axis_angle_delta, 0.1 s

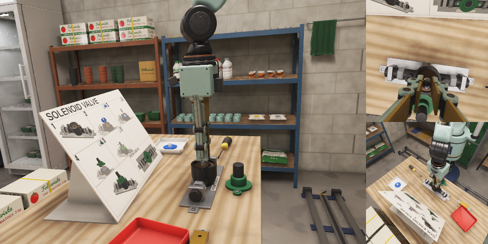R 671 247 102, 0 0 -100, 0 -100 0, 19. Camera 520 949 362, 27 -93 -23, -96 -27 -6

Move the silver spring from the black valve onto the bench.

position: -0.4 0.6 2.6; rotation: -0.31 0.95 -0.05 0.1; gripper: 1.4
